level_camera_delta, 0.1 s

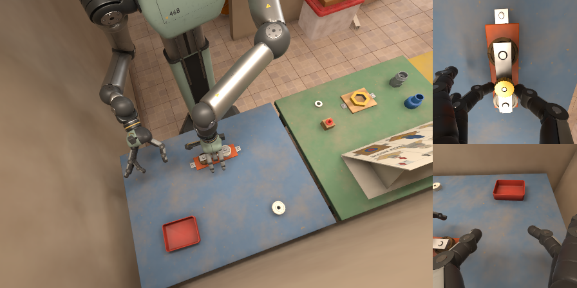R -321 756 258, 36 57 -74, -90 0 -43, 72, tips 0 -46 145, 23 100 131, 0 44 146, -23 100 131. L -100 836 330, 0 100 0, -21 0 98, 29, tips 0 23 144, 23 -78 145, 0 -23 147, -23 -78 145. Base. Camera 903, -10 91 40, 99 11 0

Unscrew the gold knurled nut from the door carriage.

R500500500500500500501t500500500i500503497m500500500r500503497 L499499501500540500505t500505500m500497500r500500499 B500500500
